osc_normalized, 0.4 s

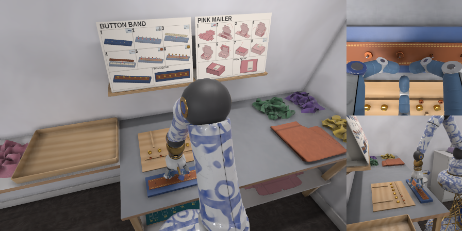R 415 15 43, -1 0 -100, 51 86 -1, 19, tips 0 -18 133, 15 9 133, -15 9 133. Base. Head -15 41. Camera 21 130 769, 73 -19 -66, -26 -97 0

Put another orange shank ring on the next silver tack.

[0.463, 0.165, 0.006, 0.000, 0.000, 0.000, 0.72, 0.000, 0.000, 0.000, 0.000, 0.000, 0.000, 0.000, 0.000, 0.000, 0.000, 0.000, 0.000, 0.000, 0.000]
